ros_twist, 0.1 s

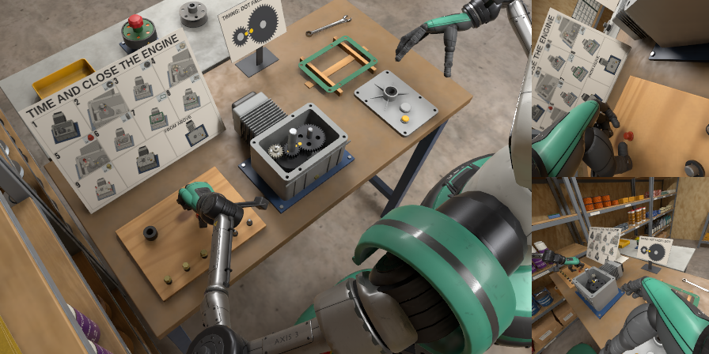R 369 -306 1128, -30 64 -71, 91 42 0, 96, tips 15 -12 123, 21 106 124, 4 106 125, -13 107 122, -28 104 102. L 486 293 913, 13 30 -94, -94 34 -2, 15, tips 17 -26 107, 17 -68 108, 6 -44 74, -10 -41 66, -21 -39 60. Base. Camera 5 471 1926, 39 -32 -87, -63 -78 0

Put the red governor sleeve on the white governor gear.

right_twist: {linear: {x: 0.000, y: 0.000, z: 0.000}, angular: {x: 0.00, y: 0.00, z: 0.00}}
right_gripper: {position: 0.096}
right_thumb: {thumb_x: 0.000, thumb_y: 0.000, thumb_z: 0.000}
right_index: {index_x: 0.000, index_y: 0.000, index_z: 0.000}
right_middle: {middle_x: 0.000, middle_y: 0.000, middle_z: 0.000}
right_ring: {ring_x: 0.000, ring_y: 0.000, ring_z: 0.000}
right_little: {little_x: 0.000, little_y: 0.000, little_z: 0.000}
left_twist: {linear: {x: 0.002, y: -0.002, z: -0.008}, angular: {x: -0.57, y: 0.14, z: -0.35}}
left_gripper: {position: 0.015}
left_thumb: {thumb_x: 0.000, thumb_y: 0.000, thumb_z: 0.000}
left_index: {index_x: 0.000, index_y: 0.000, index_z: 0.000}
left_middle: {middle_x: 0.000, middle_y: 0.000, middle_z: 0.000}
left_ring: {ring_x: 0.000, ring_y: 0.000, ring_z: 0.000}
left_little: {little_x: 0.000, little_y: 0.000, little_z: 0.000}
cmd_vel: {linear: {x: 0.000, y: 0.000}, angular: {z: 0.00}}
